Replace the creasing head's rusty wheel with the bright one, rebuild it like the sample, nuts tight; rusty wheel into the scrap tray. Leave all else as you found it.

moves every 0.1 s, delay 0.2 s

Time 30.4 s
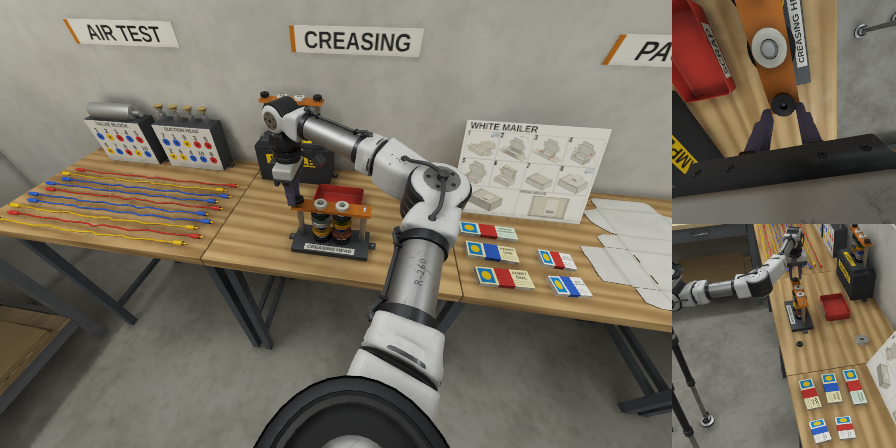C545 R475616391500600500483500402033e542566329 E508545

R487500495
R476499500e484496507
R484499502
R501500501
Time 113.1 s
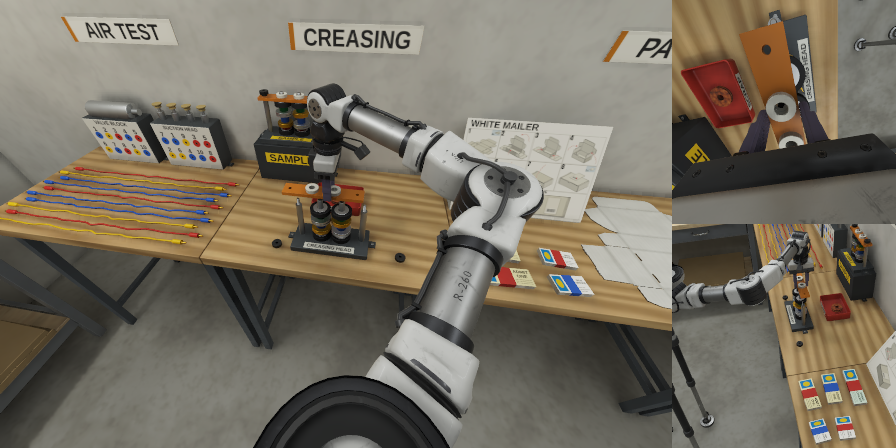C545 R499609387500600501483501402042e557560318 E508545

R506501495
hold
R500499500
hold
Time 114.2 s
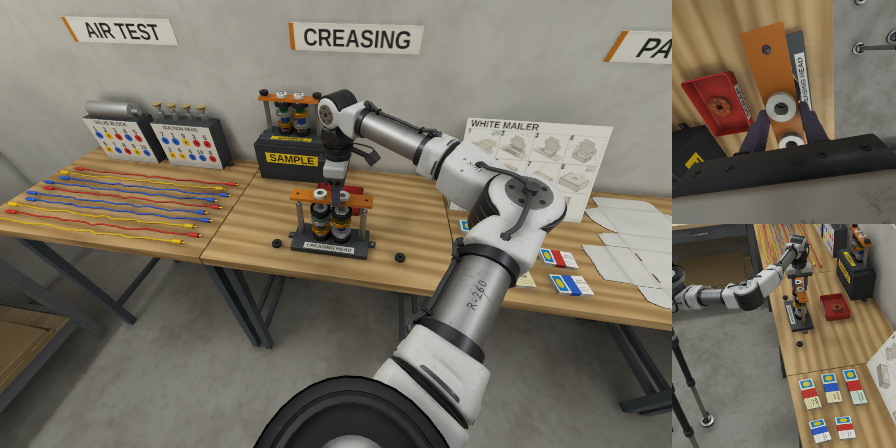C545 R502611385500600500483500402042e560561315 E508545

R499504500
R500504500
R500503499
hold
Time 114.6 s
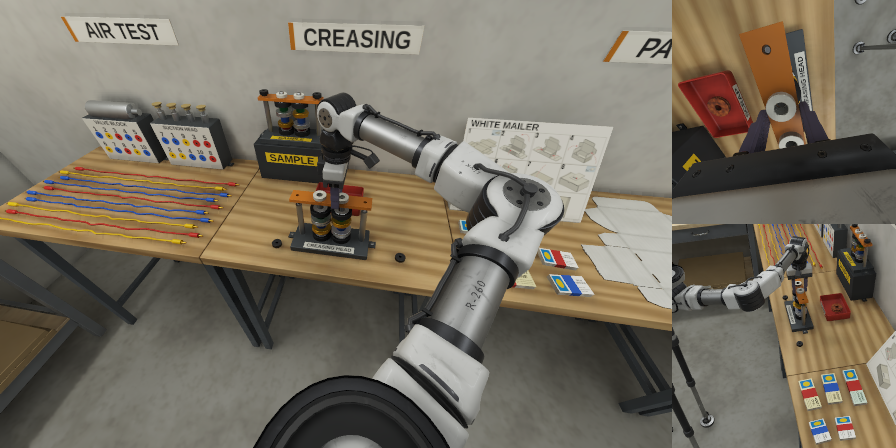C545 R502613385500600500483500402042e560562316 E508545

R500500500
hold
hold
R500503499
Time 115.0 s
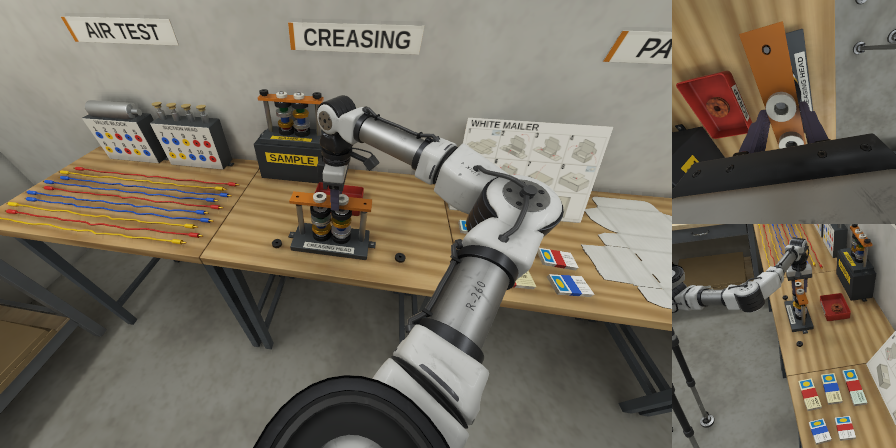C545 R502613385500600500483500402042e560562316 E508545

R500507499
R500509500e501503500
R500508500e500500500
R500505500
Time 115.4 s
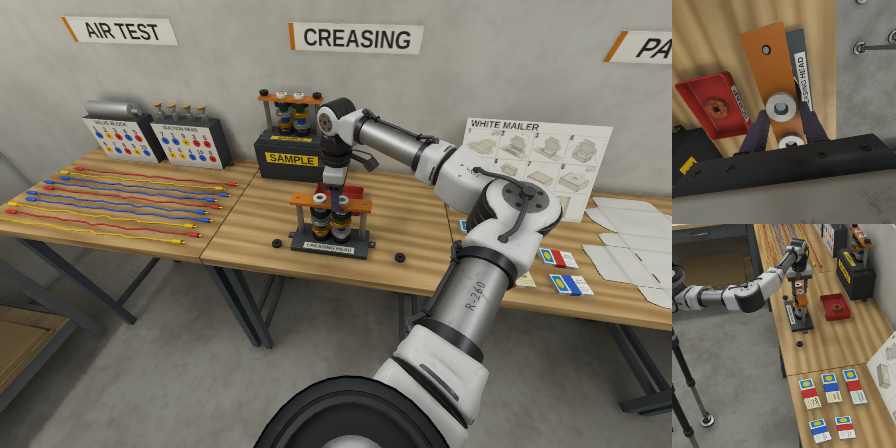C545 R502615385500600500483500401042e560563316 E508545

R500504500500500500512
R500502500
hold
hold
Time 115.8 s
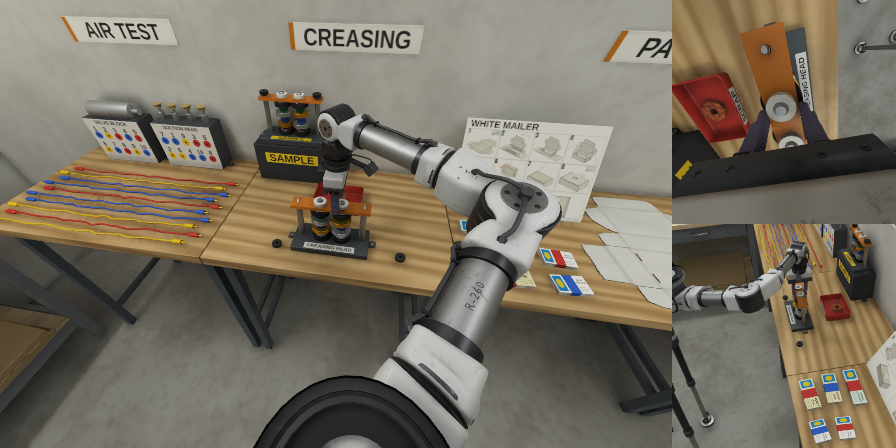C545 R502618385500600500483500402042e560563316 E508545

hold
hold
hold
hold
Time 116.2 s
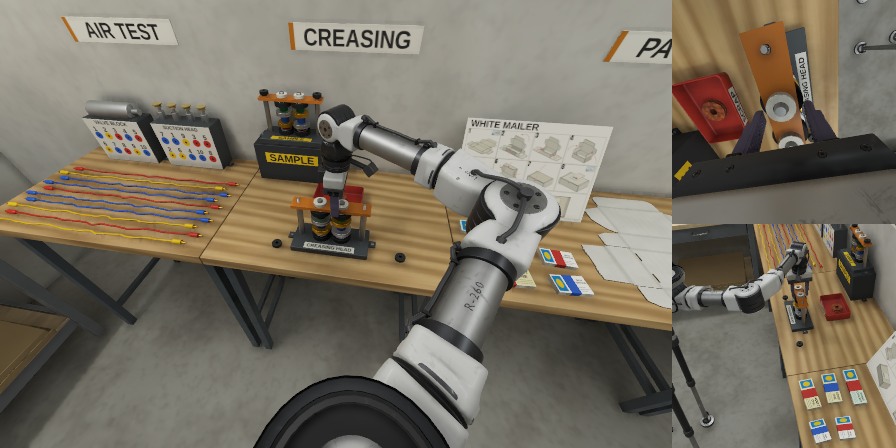C545 R502618385500600500483500402054e560563316 E508545

R500490500
R499479500500500500488
R493472499
R485474498
R469482497e483488510
R455492496e476491515
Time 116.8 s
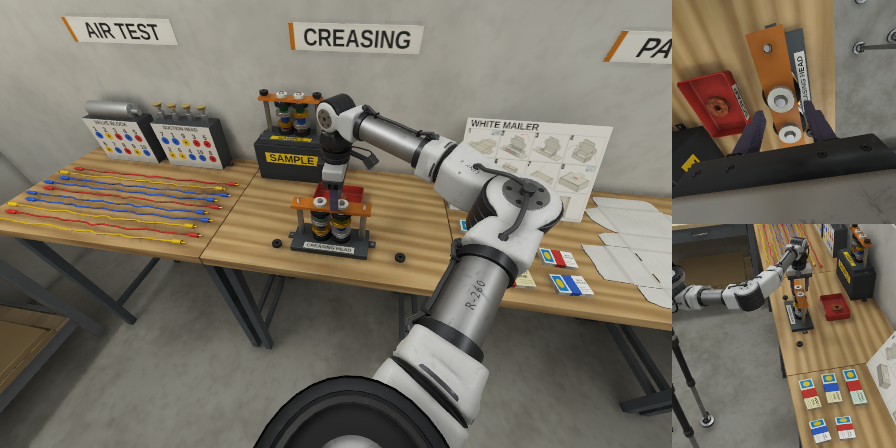C545 R500610385500600500483500402054e558560317 E508545

R445497494e470494519
R443499494e467497520
R443501494e465498519
R445507494e465501518
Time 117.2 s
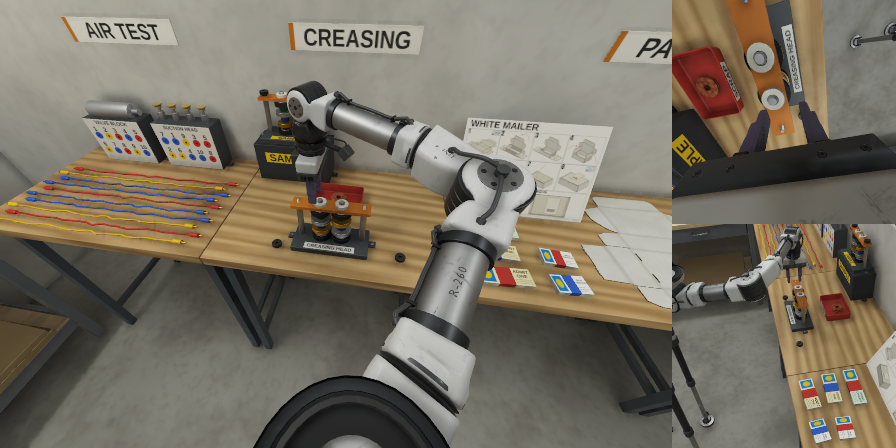C545 R482606383500600500483500402042e547557324 E508545

R453521495e470508516
R464536496e478518514
R479549498e489525510
R490554499500500501500e498527506
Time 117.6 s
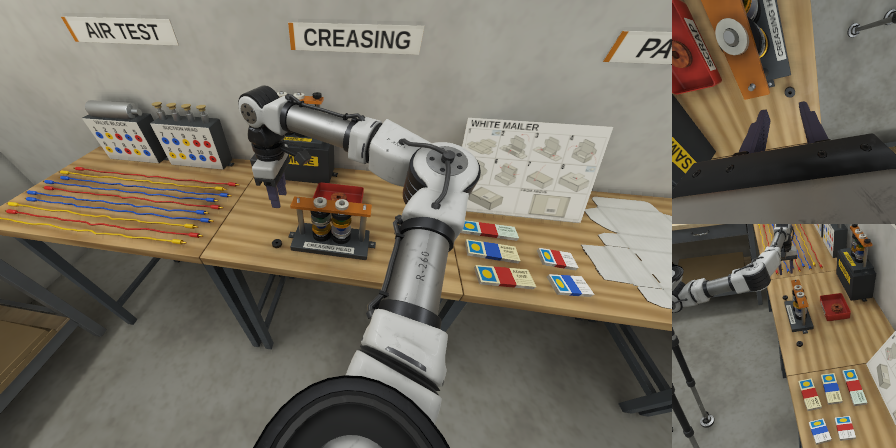C545 R461612381500600500483500402042e534560331 E508545

R496556499e501527504
R498553499e499526504
R499543500e498520503
R499530500
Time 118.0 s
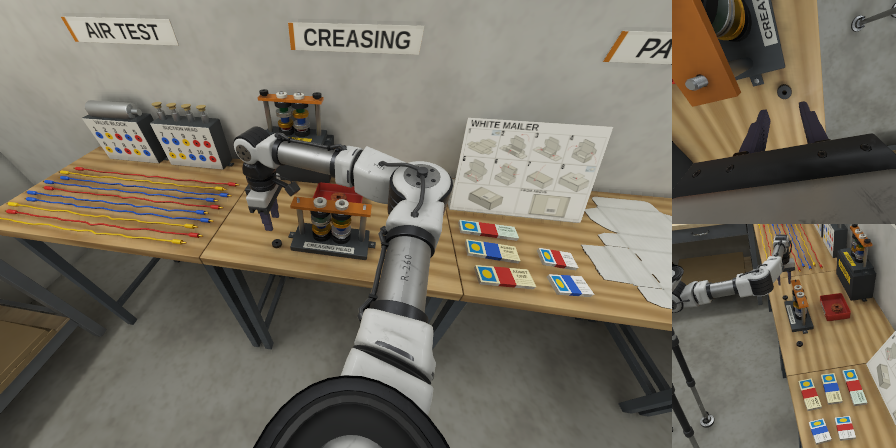C545 R456634381500600500482500402042e533571333 E508545

R500515500
hold
hold
R500500500
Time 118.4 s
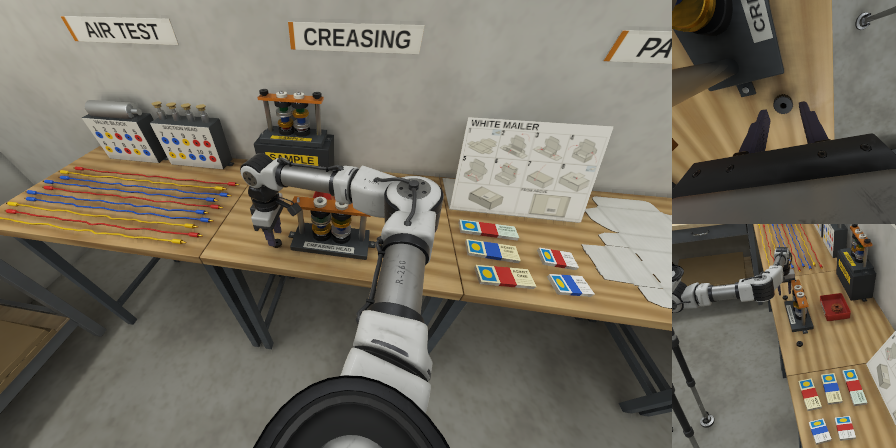C545 R456644381500600500483500402042e533574333 E508545

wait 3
R500508500
R500516500
R500521500
R500518500
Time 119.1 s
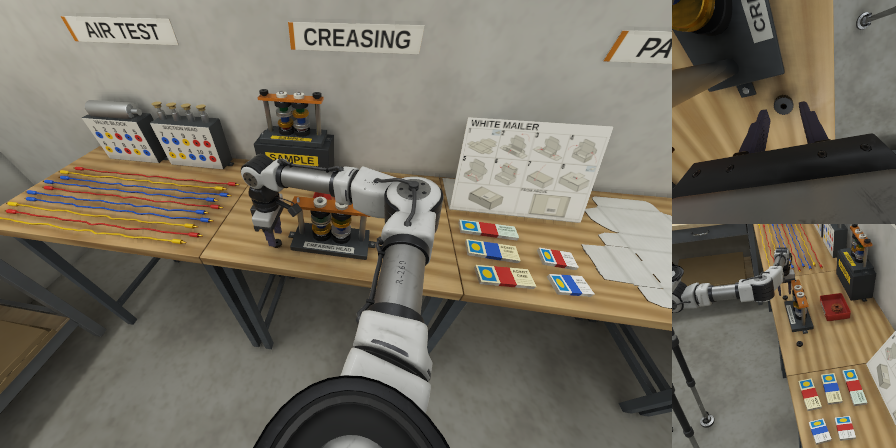C545 R456646381500600500483500402042e533576334 E508545

R500511500500499500500
hold
hold
R500500500500500500460
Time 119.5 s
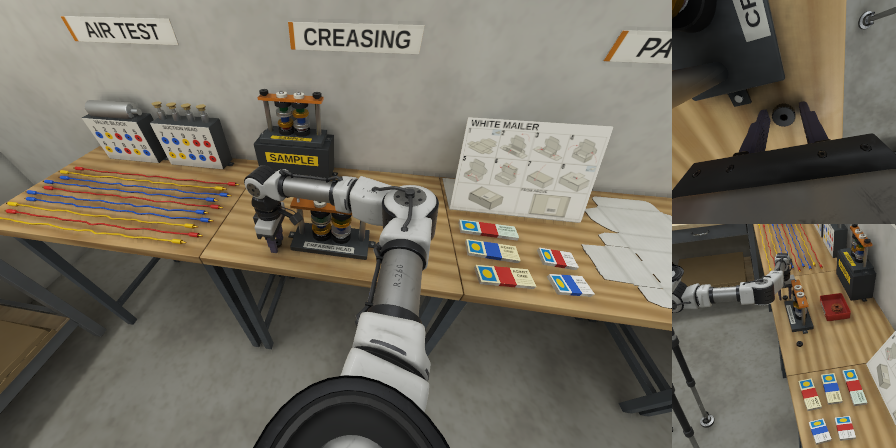C545 R456652381500600500483500401042e532579334 E508545

R500500500500500500460
R500500500500500500460
hold
R500500500500500500462
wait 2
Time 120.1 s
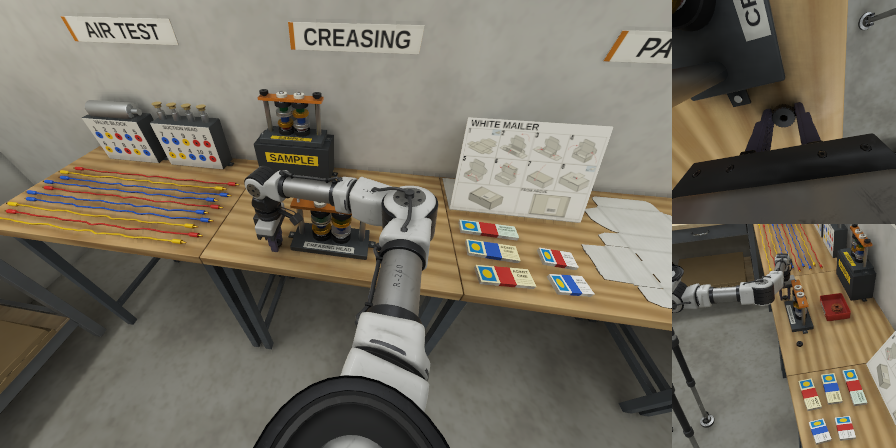C545 R456652381500600500483500401028e532579334 E508545

hold
R500491500
R501480501e502488499
R502465502e503479498
R503455502e504476497
R505449503e502474497
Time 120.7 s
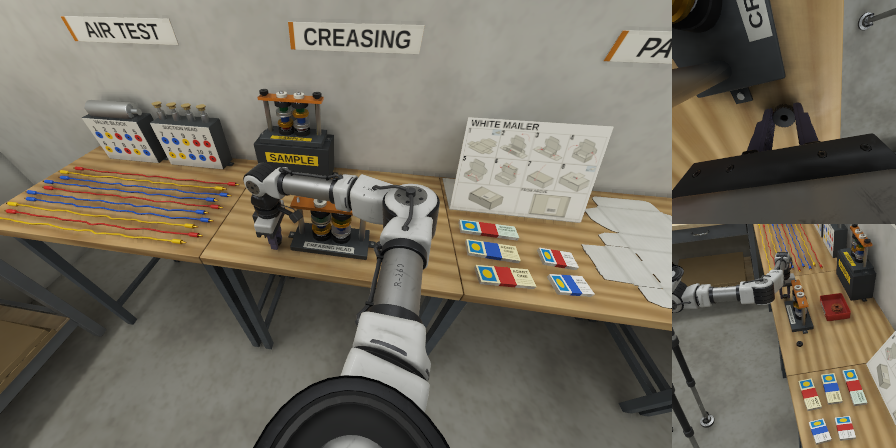C545 R457648381500600500483500401027e533575333 E508545

R507447504e502473496
R510448506e503475495
R514451508e505478494
R523459514e506481494
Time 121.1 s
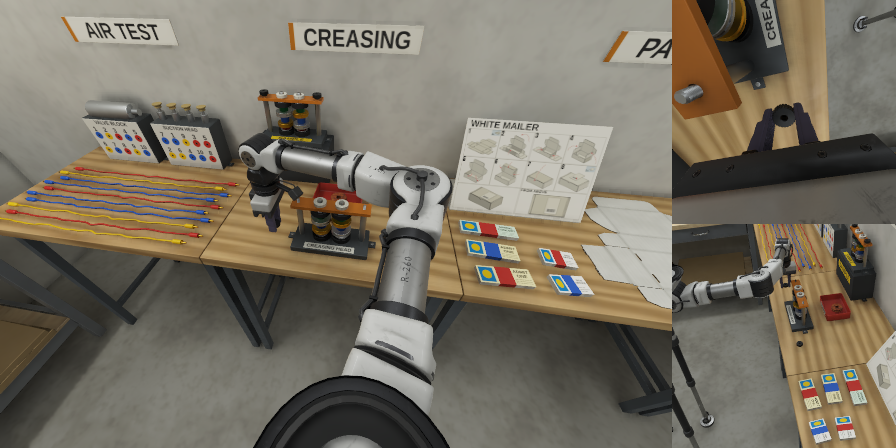C545 R459626382500600500483500401027e534565332 E508545

R530470518
R528483517
R521493512
R512498507500501499500
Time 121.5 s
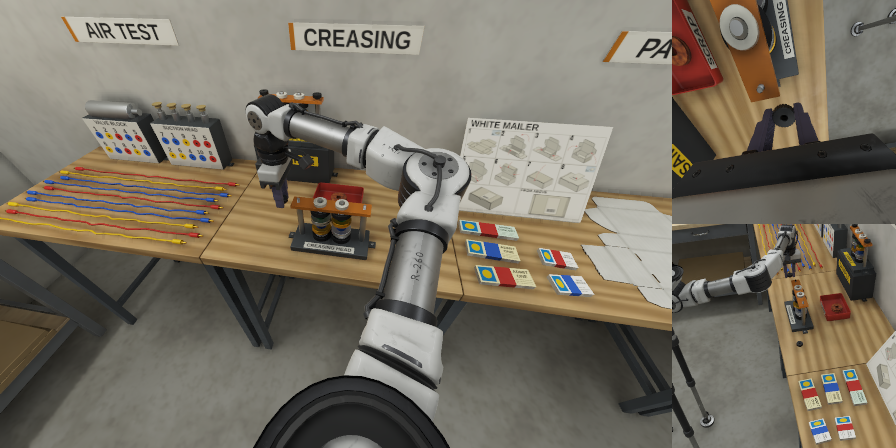C545 R469611388499600500483500401027e538559329 E508545

hold
hold
hold
hold
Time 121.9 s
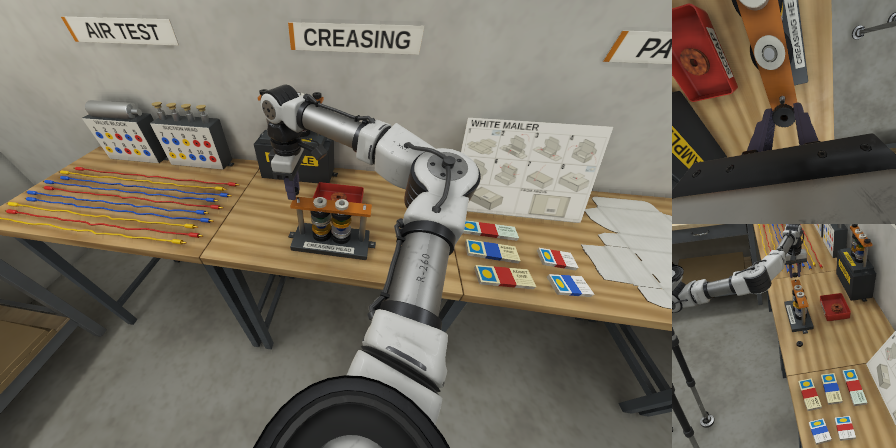C545 R473610390500600500483500402027e538559329 E508545

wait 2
R501501500
R503502500
R505503499
R505503499
R505504499
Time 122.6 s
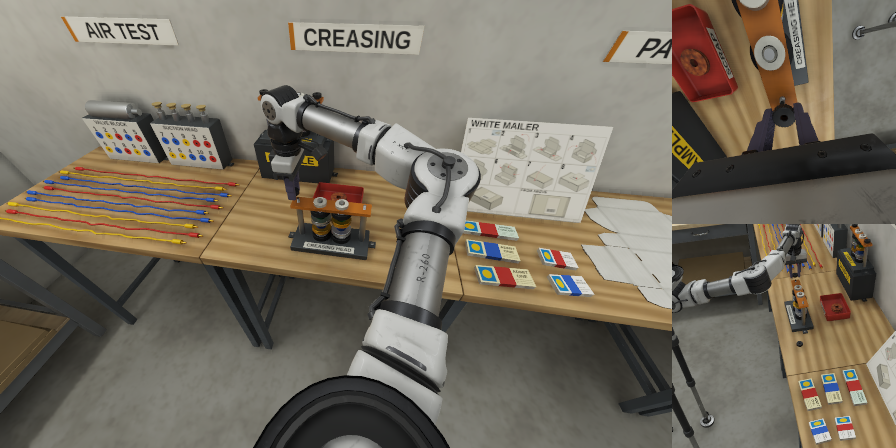C545 R474611390500600500483500402027e539560328 E508545

R504505500
R502505500
R501505500
R500506500
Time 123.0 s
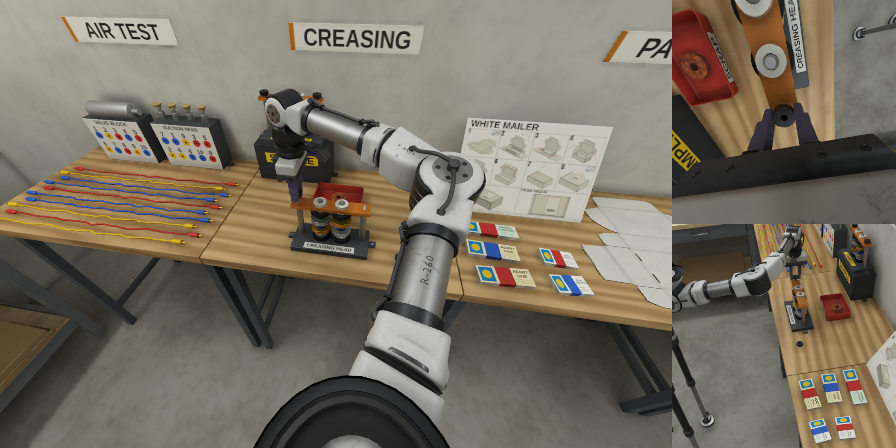C545 R475612390500600500483500402027e541561328 E508545

R500506500
R500505500
hold
hold
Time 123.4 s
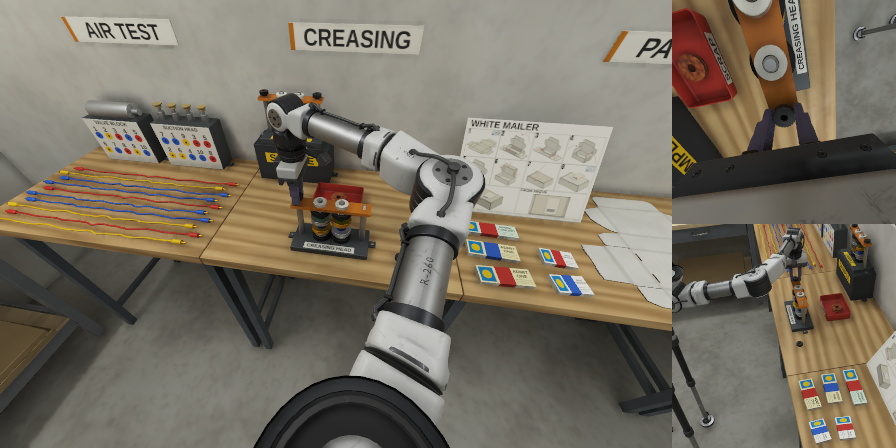C545 R475615390500600500483500402027e541562328 E508545

R500501500500500500510
R498500500500500500504
R493500498
R489500497e494496502
R502500496
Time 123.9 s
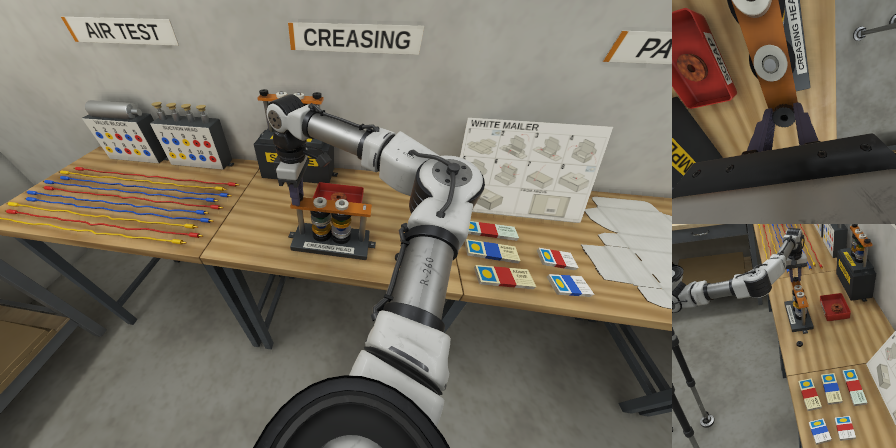C545 R474615390500600500482500402037e540562328 E508545

R519500496
R521500499
R509500505
R489499509
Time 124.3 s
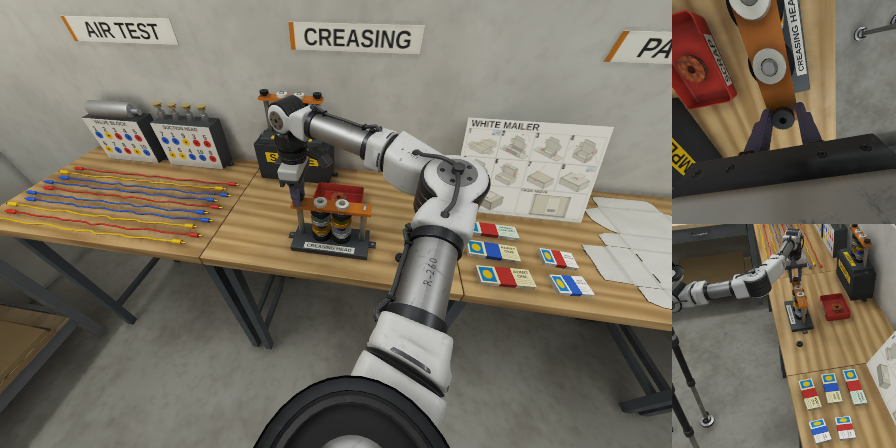C545 R478615389500600500483500402031e543561327 E508545

R476500507e480499509
R479500501501500500500e487497505
R492500494
R511500491
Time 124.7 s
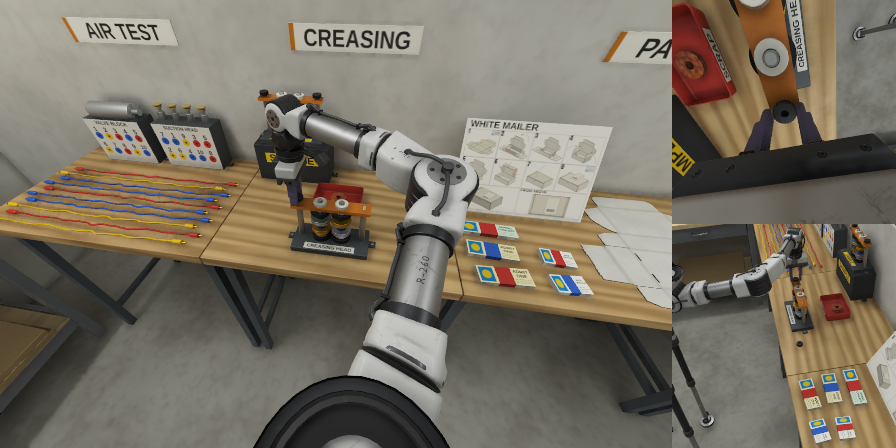C545 R472615391500600500483500401031e538561329 E508545

R524499494
R522499499
R509499505
R489500508e487498506
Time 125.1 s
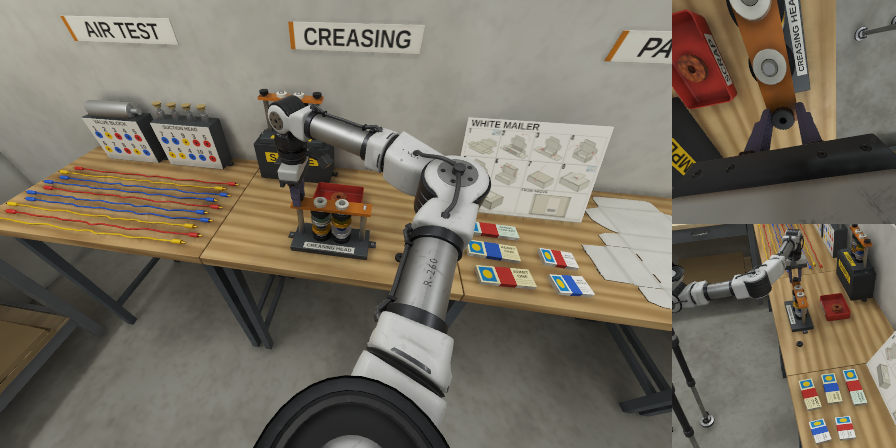C545 R478615389500600500483500401031e544562327 E508545

R477501507e480498509
R479501501e486498506
R492501494
R511500492
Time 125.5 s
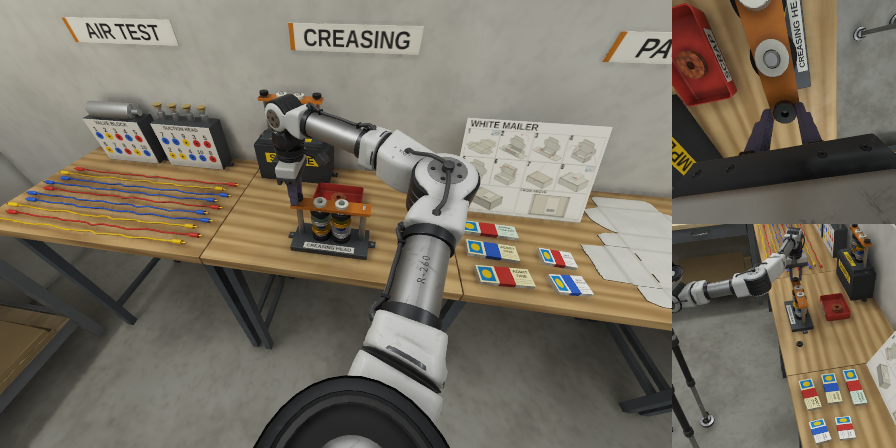C545 R472615391500600500483500401031e538561329 E508545

R524499494
R521499498
R509499505
R489499509
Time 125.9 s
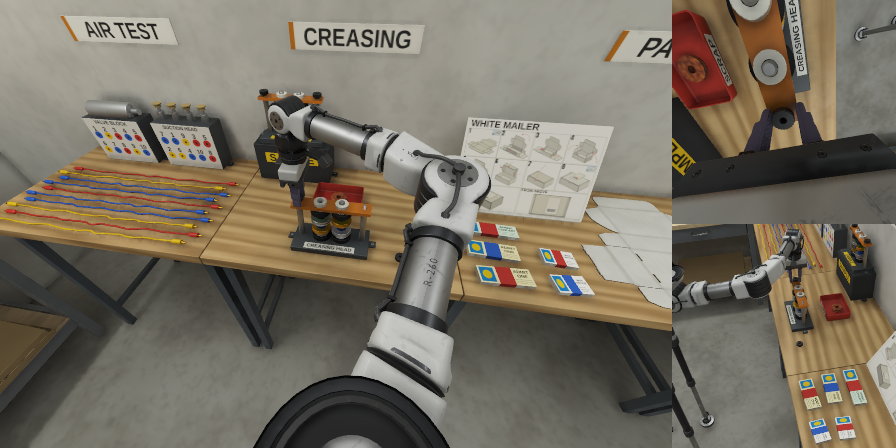C545 R478615389500600500483500401031e544562327 E508545

R476501507e479499510
R479501501e486497506
R492500495e499497500
R511500491e514498493
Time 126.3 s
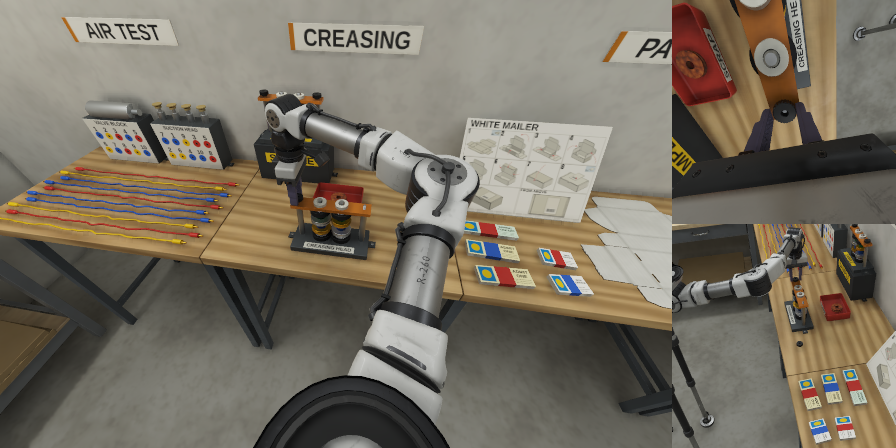C545 R472615391500600500483500401031e538562329 E508545

R523499493e520499490
R522499499e514500493
R509499505
R489499508
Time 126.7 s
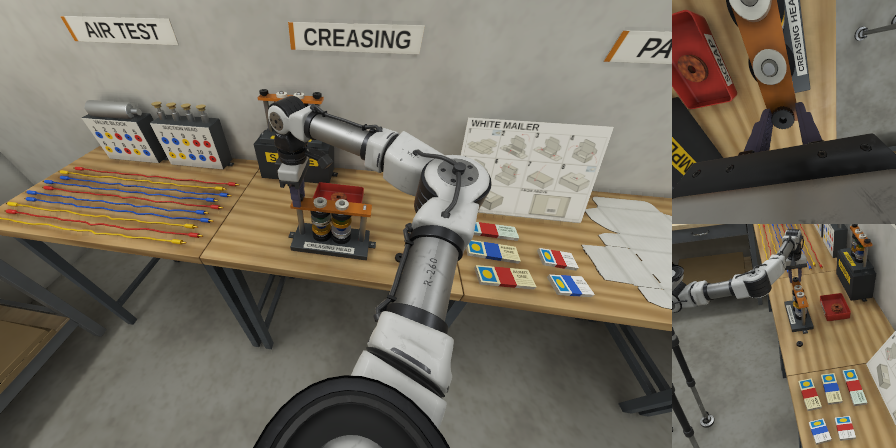C545 R478615389500600500483500401031e544561327 E508545

R476501507
R479501501
R492501494
R511500491e513495493
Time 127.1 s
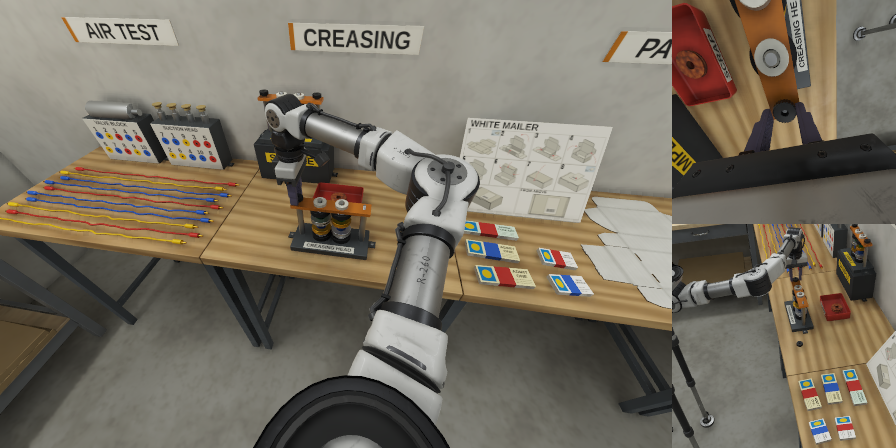C545 R472615391500600500483500401031e538562330 E508545

R523499494
R522499499
R509499505
R489500508
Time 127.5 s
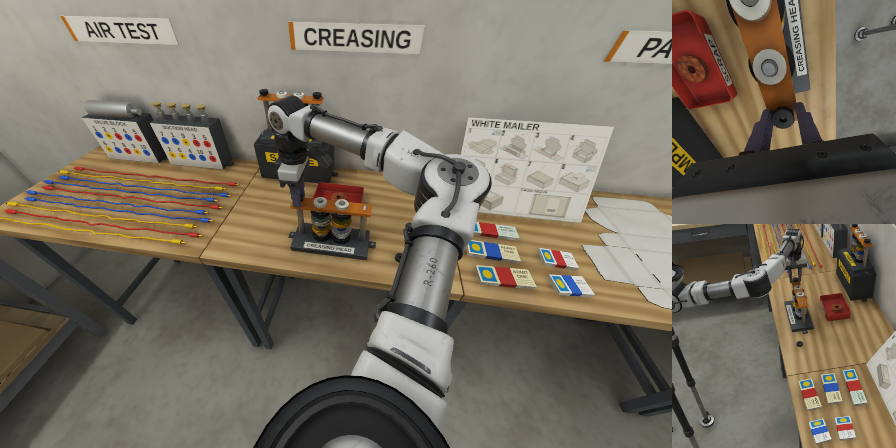C545 R478615389500600500483500401031e544561327 E508545

R476501507
R479501501
R492501495
R511500491e513496493
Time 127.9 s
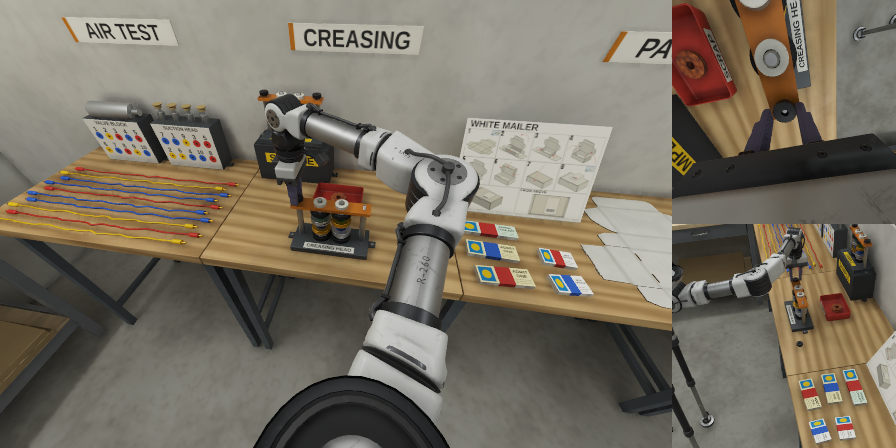C545 R472615391500600500483500401031e538562330 E508545

R523499494e520496489
R521499499
R509499505
R489500509
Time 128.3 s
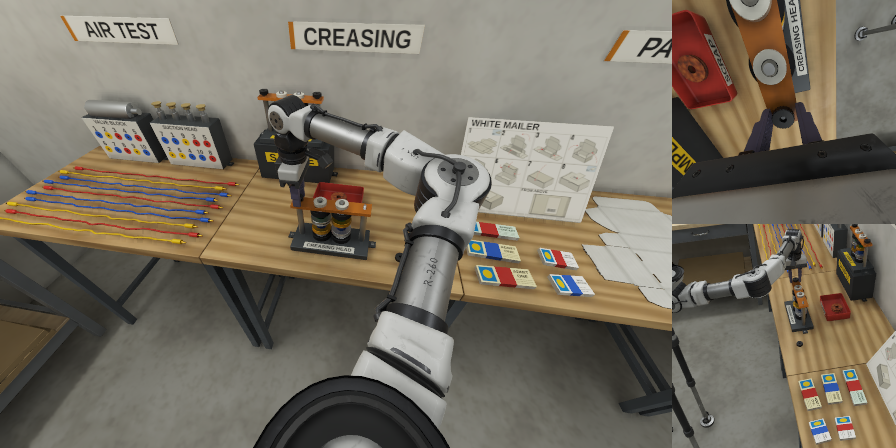C545 R478614389500600500483500401031e544561327 E508545

R478501507
R486501503
R502501498
R508500497
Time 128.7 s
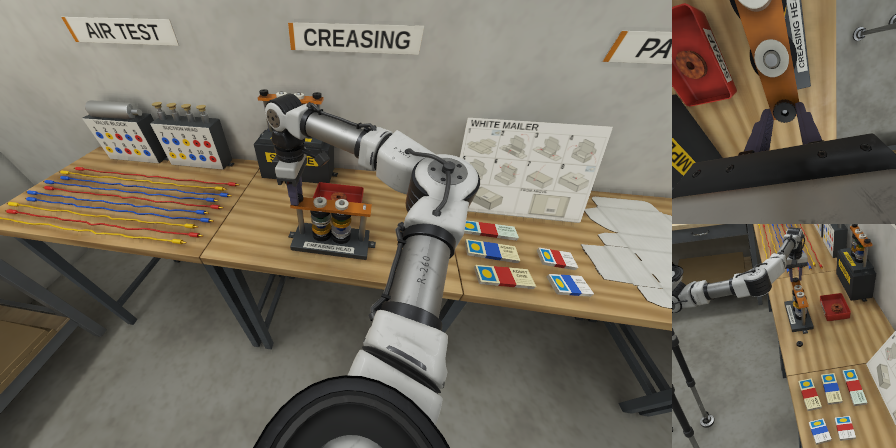C545 R473614391500600499483499401032e539562329 E508545

R505500498
hold
hold
R493500498e496496501
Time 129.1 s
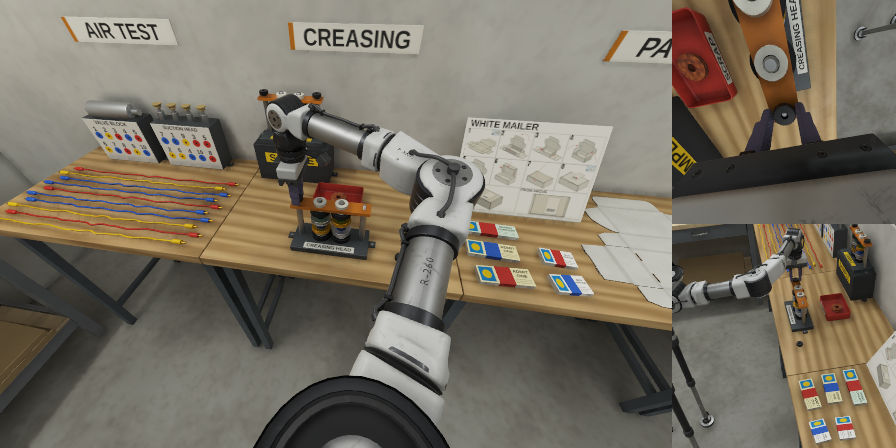C545 R475614390500600500483500401031e541562328 E508545

R489500496
R501500495
R517500495
R520500499
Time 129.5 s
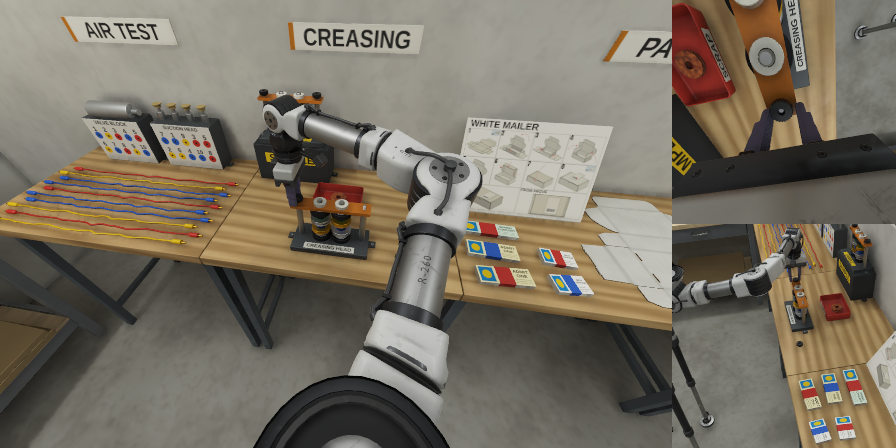C545 R474615389500600501483501401033e540561328 E508545

R509500505
R490499508
R477500507e480498509
R479500501
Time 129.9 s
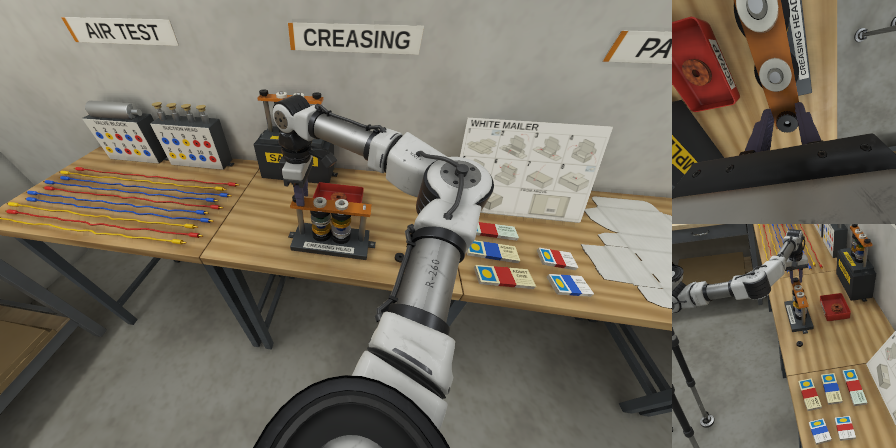C545 R477615390500600500483500401032e542562328 E508545

R492500494
R511500492
R524499494
R521499499
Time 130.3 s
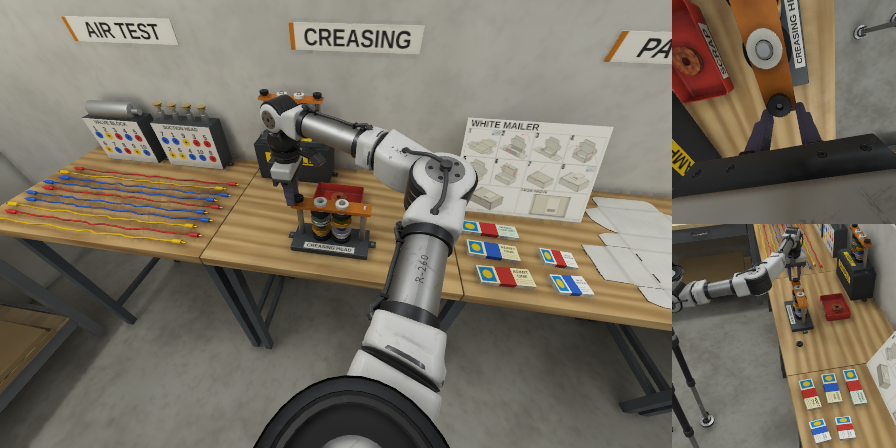C545 R473615389500600501483501401032e540561328 E508545

R509499505
R489500508e487498506
R477501507e480498509
R479501501e486498506
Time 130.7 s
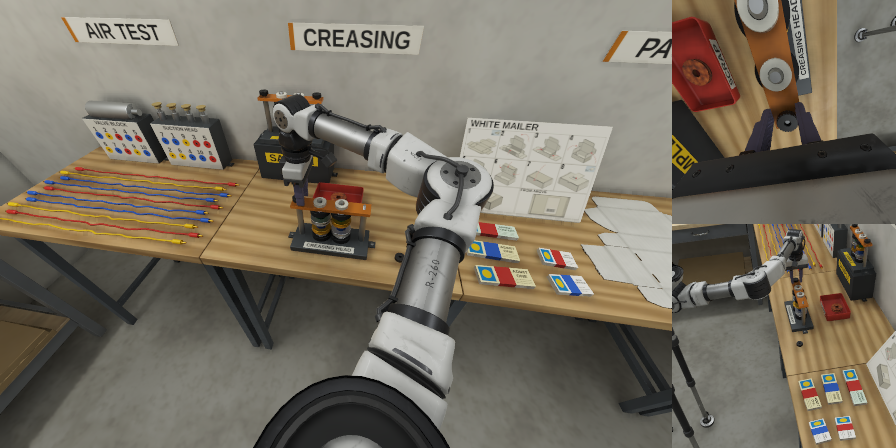C545 R477614390500600500483500401032e542562328 E508545

R491501495
R510500492
R524499494
R524499498
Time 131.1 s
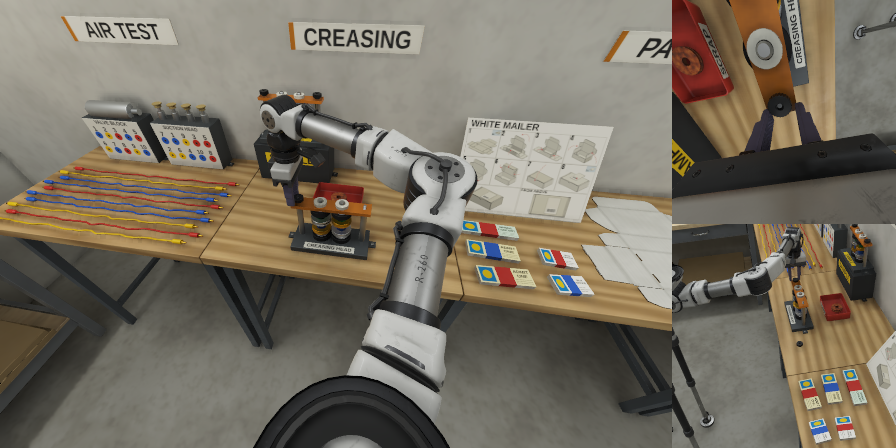C545 R473615389500600501483501401033e540561328 E508545

R511500505
R490500508
R476501507e478497510
R477501501
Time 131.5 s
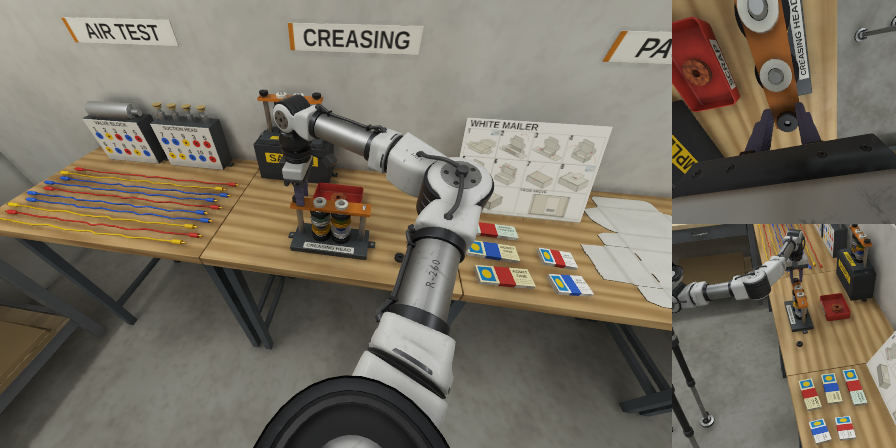C545 R477614390500600500483500401033e542562328 E508545

R490500495
R510500492
R524499494
R526499499
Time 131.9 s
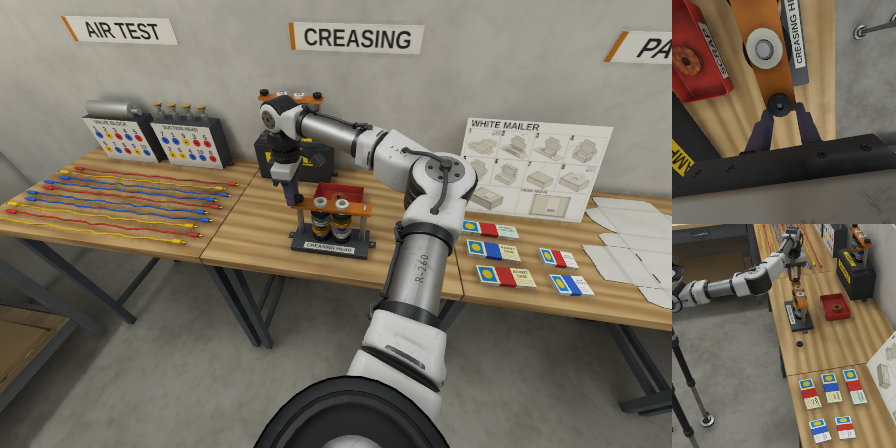C545 R472615389499600501484501401033e540561328 E508545

R515499504
R491500508
R477502507e480498509
R482501503
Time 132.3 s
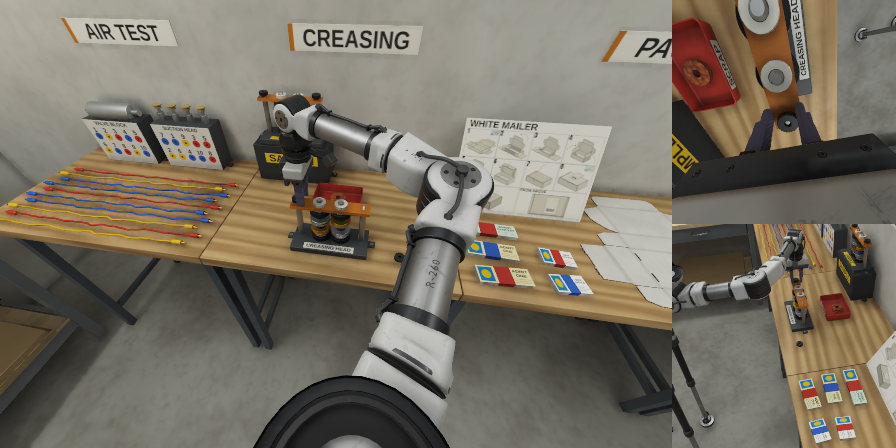C545 R478614390501600499483499401033e542562328 E508545

R499501499501501500467
R506500497
hold
hold
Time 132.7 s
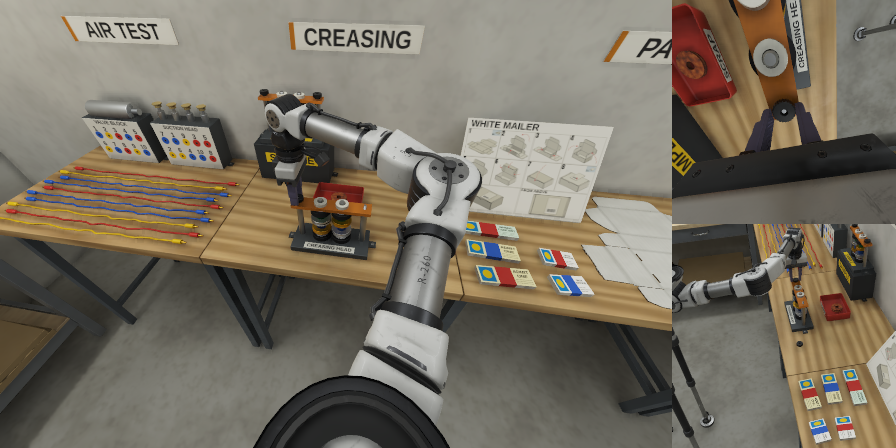C545 R475615390500600500483500402031e541561328 E508545

hold
hold
R500500500500501500500
R500500500500509501500
R500500500500519501500
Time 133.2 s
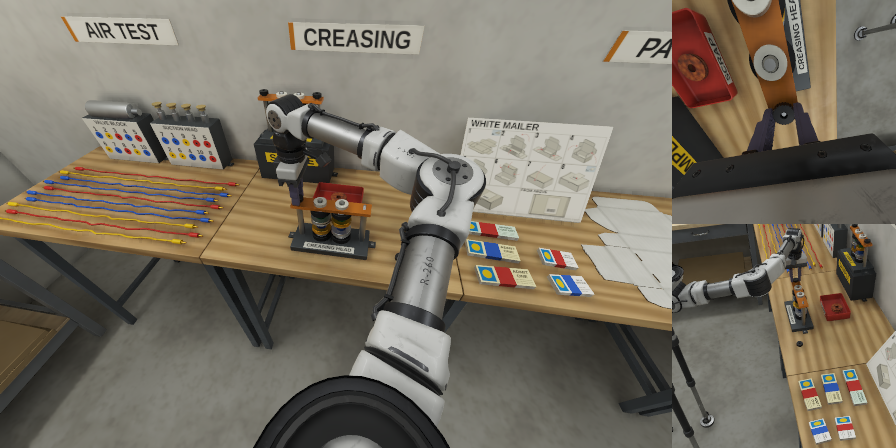C545 R475614390500600500482500402027e541561328 E508545

R500500500500525500500
R500500500500524500500e500496499
R500500500500516500500
hold
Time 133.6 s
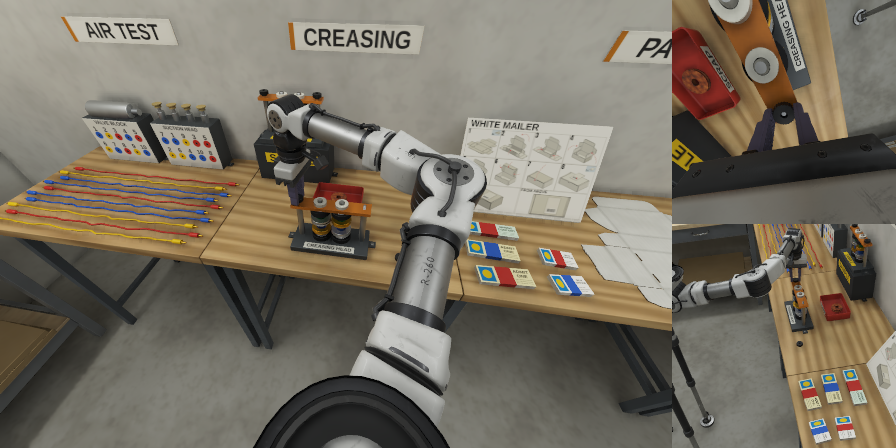C545 R475614390500600500460500409027e541561328 E508545

hold
hold
R500500500499502500515
hold
hold
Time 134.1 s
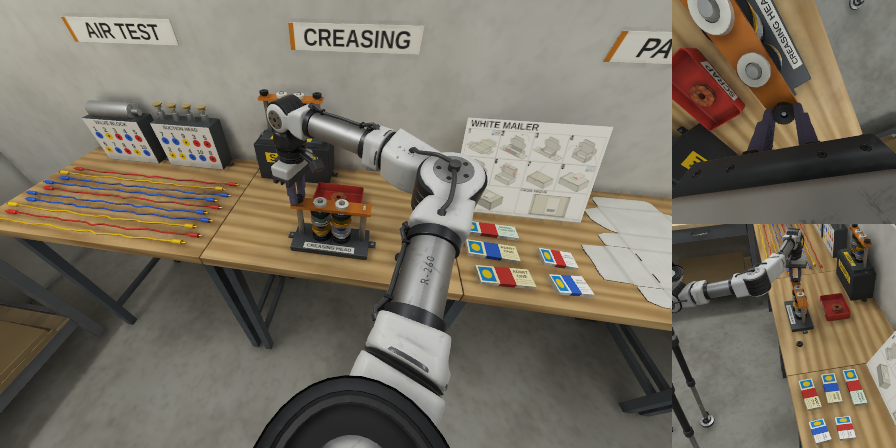C545 R475615390500600500452500412027e541560328 E508545

hold
R500500500500501500500
hold
R501495499
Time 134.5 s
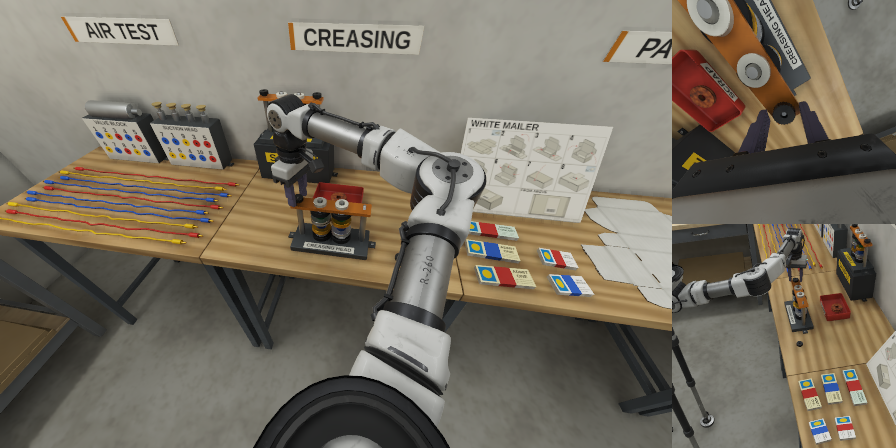C545 R475614390500600500451500413042e541560328 E508545

R501485499
R509481497
R522485494500499500500e517490488
R538492489e530492481
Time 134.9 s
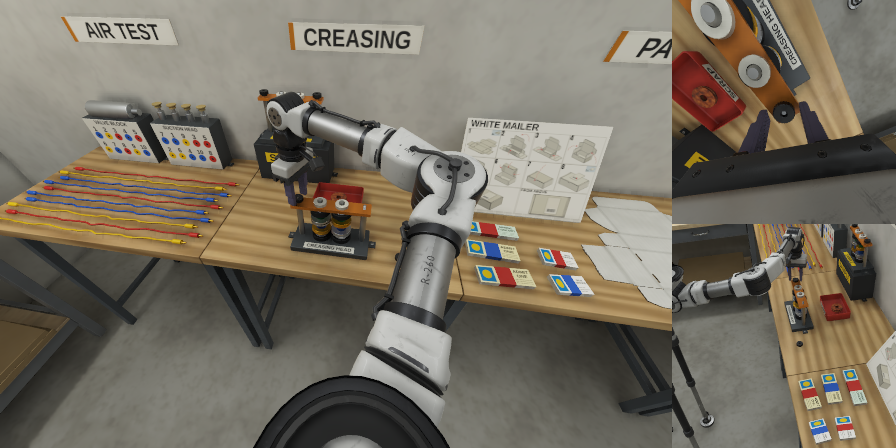C545 R476611389500600500450500413042e542558327 E508545

R549495485500499500500e538495475
R555497483500499500500e542499470
R557498482500498500500e541501468
R556498483e538502467
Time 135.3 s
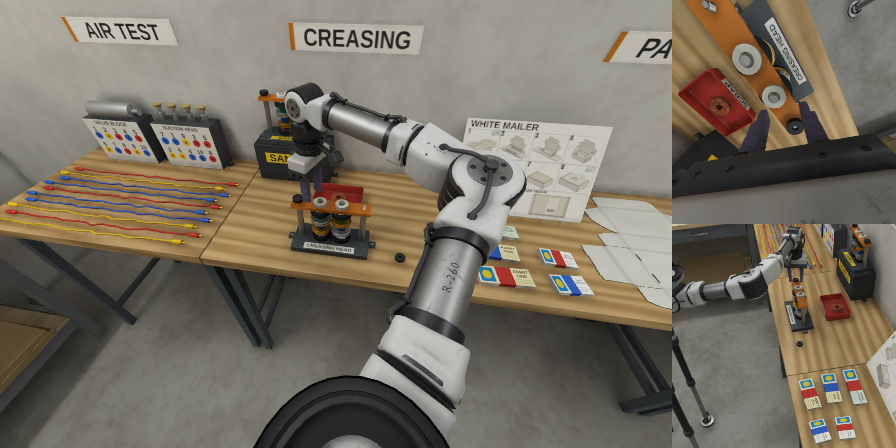C545 R492607385500600500451500413042e556556317 E508545

R556498483500498500500e534502467
R556503483e532503465
R555509483500498500500e530506465
R550520484e525511470
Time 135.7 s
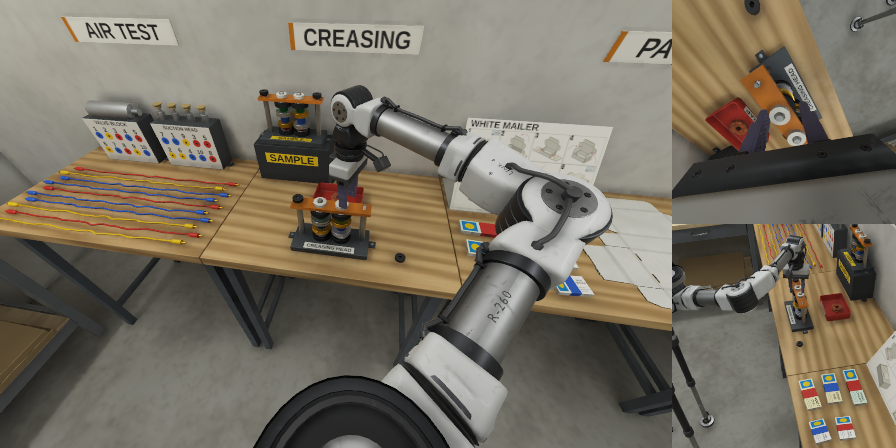C545 R515607377500600501454500411042e571557303 E508545

R543532487499498500500e522518473
R535543489e518524479
R529549491500498500500e515525482
R525552492e512525485
